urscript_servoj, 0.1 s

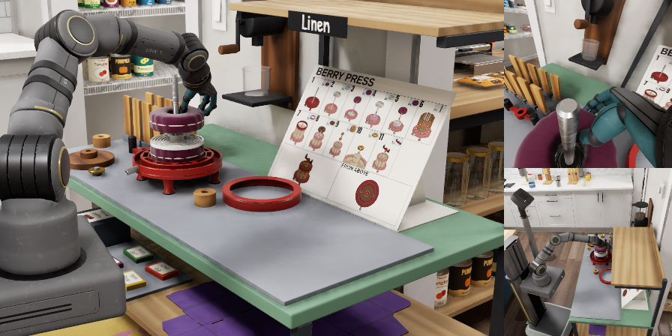R joints -66 44 -44 73 65 42 -1, 490 444 170, -25 50 -83, 95 29 -11, 35, tips 12 15 105, 18 61 105, 3 64 105. Torso joints 494. Base. Camera -82 -1136 558, 40 87 -30, 91 -42 0
servoj([-1.1555, 0.7687, -0.7651, 1.2729, 1.1400, 0.7372, -0.0154])
rq_move(143)
set_thumb([0.012, 0.015, 0.105])
set_index([0.018, 0.061, 0.105])
set_middle([0.003, 0.064, 0.105])
set_torso([0.494])
set_base([0.000, 0.000, 0.0000])

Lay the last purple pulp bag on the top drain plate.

servoj([-1.1461, 0.7814, -0.7300, 1.3085, 1.1705, 0.6955, -0.0611])
rq_move(192)
set_thumb([0.017, 0.041, 0.098])
set_index([0.017, 0.045, 0.101])
set_middle([0.003, 0.054, 0.103])
